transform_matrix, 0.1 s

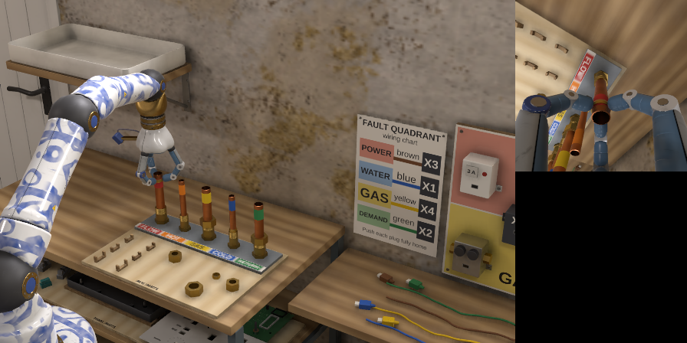R 636 150 132, 0 0 -100, 100 -1 0, 22, tips 0 -20 132, 17 8 132, -16 9 132. Base. Camera -629 -1033 994, 74 51 -44, 56 -83 -2
matrix: 0.008 1.000 0.002 0.636 1.000 -0.008 0.000 0.150 0.000 0.002 -1.000 0.132; gripper: 0.022; thumb: 0.000 -0.020 0.132; index: 0.017 0.008 0.132; middle: -0.016 0.009 0.132
base: 0.000 0.000 0.000

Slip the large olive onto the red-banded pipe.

matrix: 0.008 1.000 0.004 0.636 1.000 -0.008 0.000 0.150 0.000 0.004 -1.000 0.099; gripper: 0.007; thumb: 0.000 -0.017 0.131; index: 0.014 0.006 0.130; middle: -0.013 0.008 0.130
base: 0.000 0.000 -0.001
